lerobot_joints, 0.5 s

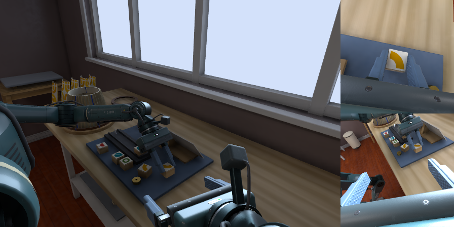R joints -13 58 43 119 -52 86 -46, 332 -307 223, 27 88 -40, 95 -31 -2, 110. L joints 66 17 -67 81 -91 66 -38, 500 -79 58, -2 -67 -74, -100 3 0, 35. Torso joints 291. Base. Camera 128 -500 502, 62 67 -41, 74 -68 0
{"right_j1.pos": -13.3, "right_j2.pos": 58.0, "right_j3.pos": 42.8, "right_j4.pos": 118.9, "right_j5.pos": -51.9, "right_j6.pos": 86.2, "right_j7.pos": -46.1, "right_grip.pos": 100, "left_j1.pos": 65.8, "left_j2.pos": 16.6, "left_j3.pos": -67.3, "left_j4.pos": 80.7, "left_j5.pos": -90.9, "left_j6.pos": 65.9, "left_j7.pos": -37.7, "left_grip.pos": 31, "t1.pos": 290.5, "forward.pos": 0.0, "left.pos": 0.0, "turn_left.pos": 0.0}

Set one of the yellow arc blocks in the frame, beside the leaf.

{"right_j1.pos": -13.3, "right_j2.pos": 57.9, "right_j3.pos": 42.9, "right_j4.pos": 118.9, "right_j5.pos": -51.9, "right_j6.pos": 86.3, "right_j7.pos": -46.1, "right_grip.pos": 100, "left_j1.pos": 67.2, "left_j2.pos": 25.2, "left_j3.pos": -67.1, "left_j4.pos": 94.9, "left_j5.pos": -100.0, "left_j6.pos": 63.0, "left_j7.pos": -13.7, "left_grip.pos": 0, "t1.pos": 290.5, "forward.pos": -0.2, "left.pos": 0.0, "turn_left.pos": 0.0}
